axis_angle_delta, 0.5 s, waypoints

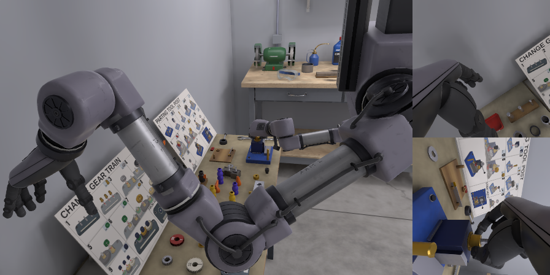R 385 -532 94, 10 -75 -65, 99 -1 17, 6, tips 15 32 124, 22 62 125, 5 45 63, -12 43 55, -28 40 51. L 593 425 437, 0 0 -100, -100 0 0, 96, tips 15 12 123, 26 -105 124, 5 -106 125, -16 -106 122, -40 -102 103. Base. Camera 209 754 759, 28 -85 -45, -96 -28 -8

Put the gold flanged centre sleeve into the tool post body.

right position: 0.0 0.0 -0.2; gripper: 0.0; thumb: 0.4 1.8 -0.6; index: -0.1 -1.8 -0.7; middle: 0.0 0.0 0.0; ring: 0.0 -0.1 0.0; little: 0.0 0.0 0.0
left position: 0.0 0.0 0.0
base: 0.0 0.0 0.0
